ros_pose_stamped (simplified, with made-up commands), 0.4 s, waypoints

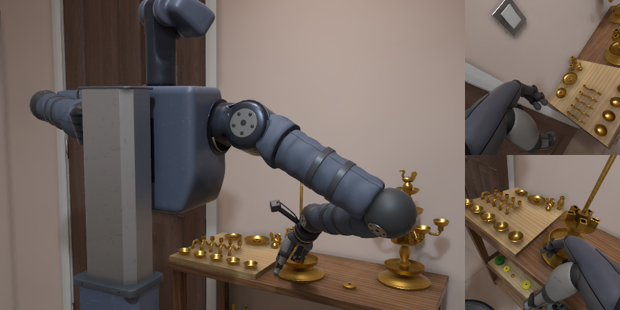R 341 -186 70, -8 44 -90, 97 24 3, 83, tips 15 -2 126, 24 96 126, 6 96 125, -10 40 66, -21 39 59. L 460 220 343, 0 0 -100, -86 50 0, 47, tips 15 -16 124, 24 -78 126, 7 -77 125, -10 -40 66, -22 -39 59. Base. Camera -876 -654 529, 89 45 -12, 45 -89 0
right_pose: {position: {x: 0.3412, y: -0.1862, z: 0.0701}, orientation: {x: -0.599, y: -0.767, z: -0.151, w: 0.171}}
right_gripper: {position: 0.0834}
right_thumb: {thumb_x: 0.0152, thumb_y: -0.0024, thumb_z: 0.1257}
right_index: {index_x: 0.0237, index_y: 0.0959, index_z: 0.1256}
right_middle: {middle_x: 0.0061, middle_y: 0.0961, middle_z: 0.1251}
right_ring: {ring_x: -0.0099, ring_y: 0.0400, ring_z: 0.0661}
right_little: {little_x: -0.0209, little_y: 0.0391, little_z: 0.0593}
left_pose: {position: {x: 0.4597, y: 0.2200, z: 0.3431}, orientation: {x: 0.498, y: -0.867, z: -0.002, w: 0.001}}
left_gripper: {position: 0.0470}
left_thumb: {thumb_x: 0.0145, thumb_y: -0.0155, thumb_z: 0.1243}
left_index: {index_x: 0.0243, index_y: -0.0778, index_z: 0.1257}
left_middle: {middle_x: 0.0065, middle_y: -0.0774, middle_z: 0.1252}
left_ring: {ring_x: -0.0096, ring_y: -0.0403, ring_z: 0.0657}
left_little: {little_x: -0.0216, little_y: -0.0393, little_z: 0.0592}
base: {forward: 0.0000, left: 0.0000, turn_left: 0.000}

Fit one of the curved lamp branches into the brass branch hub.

right_pose: {position: {x: 0.3542, y: -0.1202, z: 0.0847}, orientation: {x: -0.522, y: -0.830, z: -0.118, w: 0.160}}
right_gripper: {position: 0.0764}
right_thumb: {thumb_x: 0.0152, thumb_y: -0.0004, thumb_z: 0.1249}
right_index: {index_x: 0.0236, index_y: 0.0918, index_z: 0.1256}
right_middle: {middle_x: 0.0061, middle_y: 0.0910, middle_z: 0.1251}
right_ring: {ring_x: -0.0098, ring_y: 0.0402, ring_z: 0.0655}
right_little: {little_x: -0.0214, little_y: 0.0392, little_z: 0.0599}
left_pose: {position: {x: 0.4597, y: 0.2201, z: 0.3433}, orientation: {x: 0.498, y: -0.867, z: -0.001, w: 0.001}}
left_middle: {middle_x: 0.0066, middle_y: -0.0774, middle_z: 0.1252}
left_ring: {ring_x: -0.0097, ring_y: -0.0393, ring_z: 0.0646}
left_little: {little_x: -0.0215, little_y: -0.0393, little_z: 0.0592}
base: {forward: 0.0000, left: 0.0000, turn_left: 0.001}
